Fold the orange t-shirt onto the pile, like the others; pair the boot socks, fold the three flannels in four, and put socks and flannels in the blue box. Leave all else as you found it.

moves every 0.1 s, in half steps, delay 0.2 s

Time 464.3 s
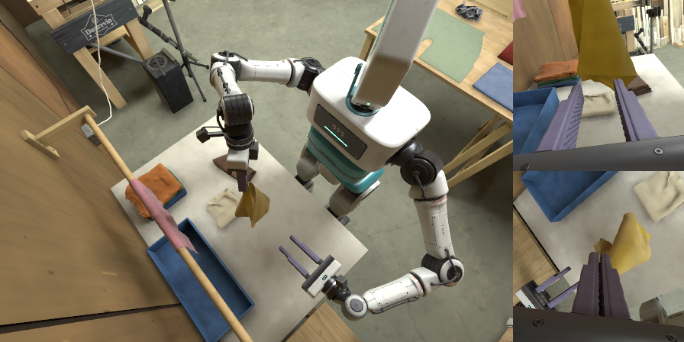C565 R485677320498595469506531595002e472647406 L518724290432517571573502569040e634714268

R500504500499478498500 L492486513
R500502500499476498500 L491486512497504500500
R501502502500476500500 L491484512496506498500
R503504500501478502500 L491484512498506497500
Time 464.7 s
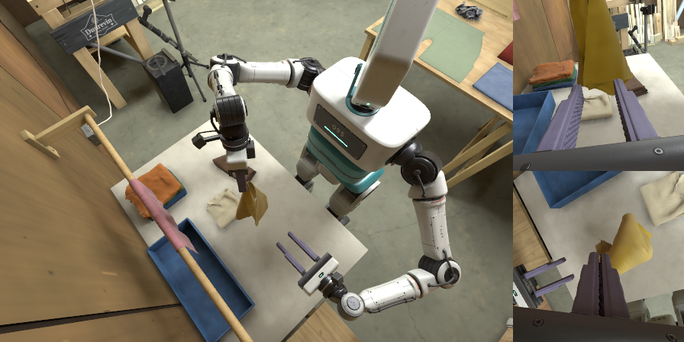C565 R485678320503595469490531595002e471650406 L516721292435520573575501566040e630713267

R500504500500478500500 L491486512498504497500
R500504500500478500500 L493486510498504497497
R500504500500478500500 L491484512498506497500
R501504502500476500500 L490486510496506498500
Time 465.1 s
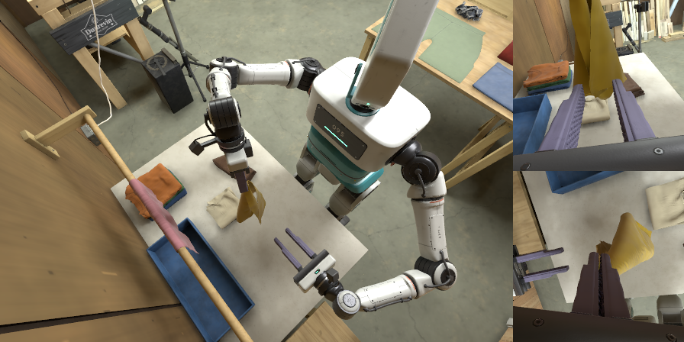C565 R486679320508595471473531591002e470652405 L514718295438523575577501563037e626712266

R501504502500476500500 L490486510496504498500
R500504500500478500500 L493484510498504497500
R500502500500480500500e502500493 L494484512498504497500
R502504499500480500500 L492486509499504498497e482488493
